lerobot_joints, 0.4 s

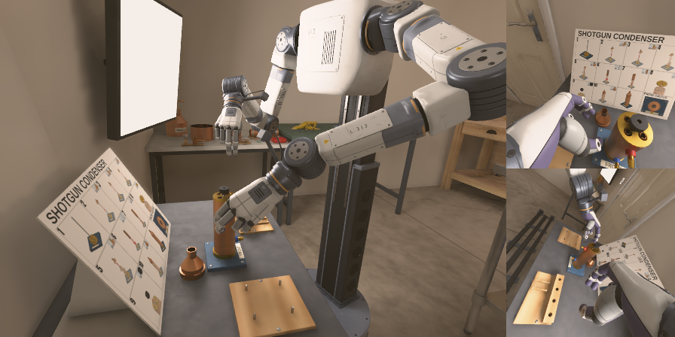R joints 5 17 -23 127 -149 87 166, 404 -70 240, 1 0 -100, 62 79 1, 35, tips 15 21 124, 24 71 125, 7 72 125, -10 40 66, -22 39 60. L joints 52 54 -91 97 17 -25 112, 547 187 151, 8 -58 -81, -97 -23 7, 44, tips 15 -19 125, 23 -78 126, 6 -78 125, -10 -40 66, -21 -39 59. Torso joints 859. Base. Camera 815 694 464, -51 -80 -31, -85 53 3
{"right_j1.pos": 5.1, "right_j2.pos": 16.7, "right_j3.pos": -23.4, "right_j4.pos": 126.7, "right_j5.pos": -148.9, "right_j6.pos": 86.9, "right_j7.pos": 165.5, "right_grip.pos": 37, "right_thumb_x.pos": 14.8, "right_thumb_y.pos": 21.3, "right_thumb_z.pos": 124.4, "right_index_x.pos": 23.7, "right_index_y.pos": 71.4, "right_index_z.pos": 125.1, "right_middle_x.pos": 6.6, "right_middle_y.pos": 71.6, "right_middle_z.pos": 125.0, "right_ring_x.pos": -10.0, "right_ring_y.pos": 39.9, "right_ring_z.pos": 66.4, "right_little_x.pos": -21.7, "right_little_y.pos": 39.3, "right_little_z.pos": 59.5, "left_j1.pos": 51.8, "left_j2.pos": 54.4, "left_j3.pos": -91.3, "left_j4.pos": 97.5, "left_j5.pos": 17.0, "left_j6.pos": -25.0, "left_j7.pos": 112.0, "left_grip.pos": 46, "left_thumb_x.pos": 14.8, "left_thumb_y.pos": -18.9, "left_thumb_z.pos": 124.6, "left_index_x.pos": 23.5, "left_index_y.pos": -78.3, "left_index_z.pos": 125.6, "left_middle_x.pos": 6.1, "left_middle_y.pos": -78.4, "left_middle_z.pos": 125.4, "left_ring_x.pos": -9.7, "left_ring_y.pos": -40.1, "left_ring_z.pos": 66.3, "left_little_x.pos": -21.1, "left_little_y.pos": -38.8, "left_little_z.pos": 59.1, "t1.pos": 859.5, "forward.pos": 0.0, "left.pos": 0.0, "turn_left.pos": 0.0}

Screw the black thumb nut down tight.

{"right_j1.pos": 5.2, "right_j2.pos": 16.7, "right_j3.pos": -23.4, "right_j4.pos": 126.8, "right_j5.pos": -148.9, "right_j6.pos": 87.1, "right_j7.pos": 165.6, "right_grip.pos": 37, "right_thumb_x.pos": 14.6, "right_thumb_y.pos": 20.9, "right_thumb_z.pos": 124.2, "right_index_x.pos": 23.7, "right_index_y.pos": 71.5, "right_index_z.pos": 125.1, "right_middle_x.pos": 6.5, "right_middle_y.pos": 71.7, "right_middle_z.pos": 125.0, "right_ring_x.pos": -10.0, "right_ring_y.pos": 39.8, "right_ring_z.pos": 66.4, "right_little_x.pos": -21.4, "right_little_y.pos": 39.3, "right_little_z.pos": 59.6, "left_j1.pos": 53.8, "left_j2.pos": 50.7, "left_j3.pos": -87.5, "left_j4.pos": 111.7, "left_j5.pos": 17.7, "left_j6.pos": -64.2, "left_j7.pos": 119.7, "left_grip.pos": 38, "left_thumb_x.pos": 14.8, "left_thumb_y.pos": -21.4, "left_thumb_z.pos": 124.6, "left_index_x.pos": 23.5, "left_index_y.pos": -71.9, "left_index_z.pos": 125.6, "left_middle_x.pos": 6.2, "left_middle_y.pos": -73.5, "left_middle_z.pos": 125.2, "left_ring_x.pos": -10.7, "left_ring_y.pos": -40.1, "left_ring_z.pos": 66.3, "left_little_x.pos": -21.1, "left_little_y.pos": -38.8, "left_little_z.pos": 60.1, "t1.pos": 858.8, "forward.pos": 0.0, "left.pos": 0.1, "turn_left.pos": 0.0}
